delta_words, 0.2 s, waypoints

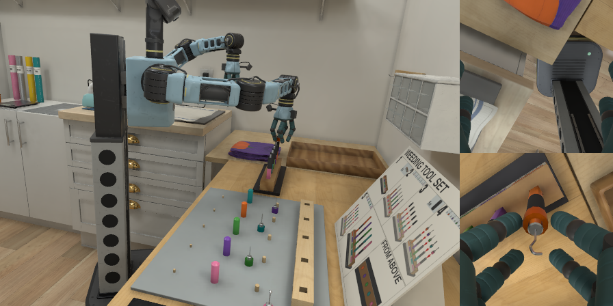R 234 320 1288, 0 100 0, 70 0 72, 22, tips 18 -19 131, 19 19 131, -19 19 131, -19 -19 131. L 15 168 1511, 0 100 0, 21 0 -98, 112, tips 19 66 131, 19 -66 131, -19 -66 131, -19 66 131. Base. Camera 466, 2 29 96, 100 -6 0

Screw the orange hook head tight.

R right 2 up 1 away 2 ccw 11 close 10t500505500i500495500m500496500r500503500 L right 0 tipaway 0 B500500500
